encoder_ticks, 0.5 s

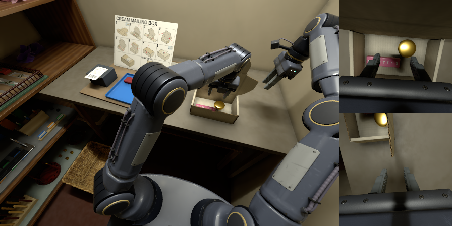R joints 3 46 13 29 -19 106 -89, 605 -270 168, -1 19 -98, 100 -1 -1, 34. L joints -47 50 -19 60 -11 71 35, 551 -76 102, 25 0 -97, -1 -100 -1, 63. Torso joints 358. Base. Head 16 52. Camera 46 19 545, 59 17 -79, 28 -96 0
2086,2572,2191,2375,1831,3256,1036,34,1510,2616,1833,2733,1923,2854,2447,63,358,0,0,2048,2230,2639

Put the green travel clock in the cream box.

2086,2572,2191,2376,1831,3255,1036,34,1524,2361,1790,3061,1866,2749,2391,63,359,0,0,2048,2229,2639
